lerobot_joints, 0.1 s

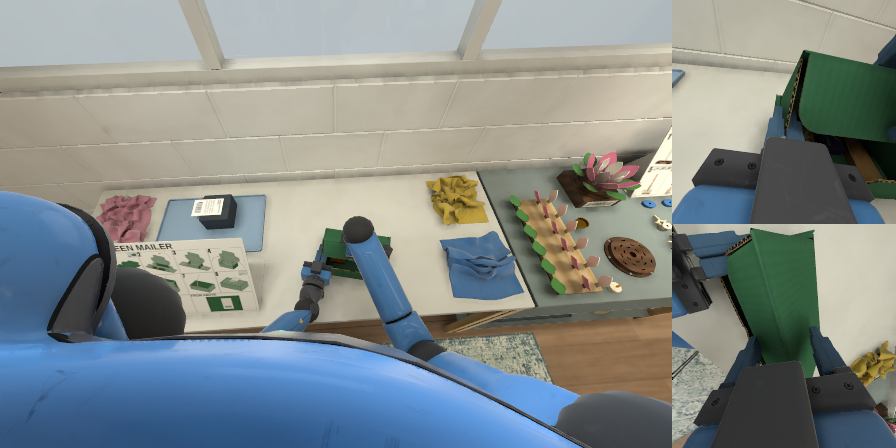R joints -38 8 96 -9 -91 -55, 461 37 158, 27 1 -96, 96 3 27, 71. L joints -27 -19 78 -123 -34 133, 455 146 99, 99 4 -16, 4 -100 0, 6. Torso joints 781. Base. Head 13 60. Camera 95 16 930, 49 12 -87, 23 -97 0
{"right_j1.pos": -37.8, "right_j2.pos": 8.5, "right_j3.pos": 95.6, "right_j4.pos": -8.8, "right_j5.pos": -91.3, "right_j6.pos": -55.1, "right_grip.pos": 75, "left_j1.pos": -26.5, "left_j2.pos": -18.6, "left_j3.pos": 77.9, "left_j4.pos": -122.8, "left_j5.pos": -34.2, "left_j6.pos": 133.2, "left_grip.pos": 7, "t1.pos": 780.8, "forward.pos": 0.0, "left.pos": 0.0, "turn_left.pos": 0.0, "pan.pos": 13.5, "tilt.pos": 59.9}

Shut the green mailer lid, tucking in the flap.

{"right_j1.pos": -38.1, "right_j2.pos": 8.5, "right_j3.pos": 95.5, "right_j4.pos": -9.5, "right_j5.pos": -90.9, "right_j6.pos": -54.9, "right_grip.pos": 45, "left_j1.pos": -26.5, "left_j2.pos": -18.7, "left_j3.pos": 77.8, "left_j4.pos": -123.6, "left_j5.pos": -34.2, "left_j6.pos": 133.8, "left_grip.pos": 0, "t1.pos": 780.8, "forward.pos": 0.1, "left.pos": -0.1, "turn_left.pos": 0.0, "pan.pos": 13.3, "tilt.pos": 59.9}
